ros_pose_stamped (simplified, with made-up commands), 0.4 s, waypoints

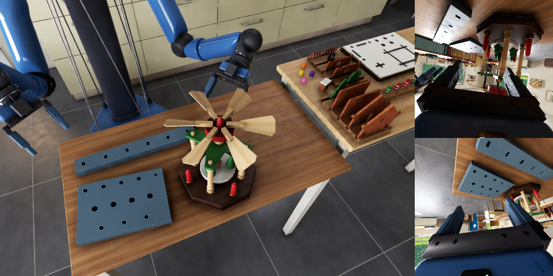R 563 -203 936, 54 35 -77, -54 84 0, 94. L 582 296 891, 49 -71 -50, 82 57 0, 94. Base. Camera 1143 15 1512, -56 24 -79, 40 92 -1
right_pose: {position: {x: 0.5635, y: -0.2028, z: 0.9364}, orientation: {x: -0.265, y: 0.902, z: 0.096, w: 0.326}}
right_gripper: {position: 0.0940}
left_pose: {position: {x: 0.5818, y: 0.2962, z: 0.8907}, orientation: {x: 0.399, y: 0.769, z: -0.232, w: 0.441}}
left_gripper: {position: 0.0940}
base: {forward: 0.0000, left: 0.0000, turn_left: 0.000}

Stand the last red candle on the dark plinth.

finished: true
